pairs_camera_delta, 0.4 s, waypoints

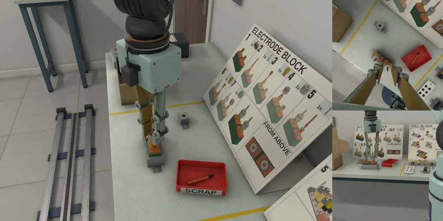R -34 53 688, 1 78 63, 66 47 -59, 32. Camera 574, -1 -78 -62

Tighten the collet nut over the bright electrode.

position x=+0 y=+0 z=+0 rotation rx=+0.0 ry=+0.3 rz=+0.3 grip=-31
